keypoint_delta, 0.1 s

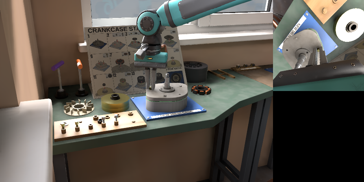R 50 315 866, 0 100 0, -97 0 23, 9. Base. Camera 396, 0 36 93, 100 1 0

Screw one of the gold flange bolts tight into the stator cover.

R500499501487501493515501508 B500500500
